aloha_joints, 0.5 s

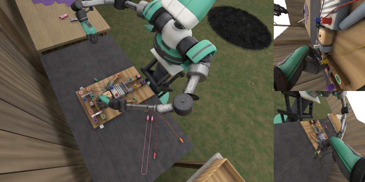R joints 75 72 -60 86 122 -95 -99, 454 -345 224, 19 8 -98, -39 92 0, 11, tips 22 31 124, 21 63 126, 5 50 120, -9 33 67, -20 34 60. L joints 86 36 -107 80 128 -16 -107, 620 52 59, 69 -13 -71, 19 98 0, 9, tips 22 -30 125, 21 -64 125, 5 -45 117, -9 -33 67, -20 -34 60. Torso joints 281. Base. Camera 671 409 928, -34 -33 -88, -83 55 12
[1.499, 0.631, -1.871, 1.388, 2.239, -0.271, -1.866, 0.10, 0.022, -0.030, 0.125, 0.021, -0.064, 0.125, 0.005, -0.045, 0.117, -0.009, -0.033, 0.067, -0.020, -0.034, 0.060, 1.308, 1.253, -1.049, 1.503, 2.126, -1.662, -1.734, 0.11, 0.022, 0.031, 0.124, 0.021, 0.063, 0.126, 0.005, 0.050, 0.120, -0.009, 0.033, 0.067, -0.020, 0.034, 0.060, 0.281, 0.000, 0.000, 0.000]

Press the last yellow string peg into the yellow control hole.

[1.471, 0.612, -1.852, 1.358, 2.238, -0.274, -1.882, 0.09, 0.021, -0.031, 0.125, 0.021, -0.063, 0.125, 0.005, -0.045, 0.117, -0.009, -0.033, 0.068, -0.019, -0.035, 0.060, 1.308, 1.252, -1.050, 1.502, 2.126, -1.662, -1.735, 0.12, 0.022, 0.031, 0.124, 0.021, 0.063, 0.126, 0.005, 0.050, 0.120, -0.009, 0.033, 0.067, -0.019, 0.034, 0.060, 0.281, 0.000, 0.000, 0.000]
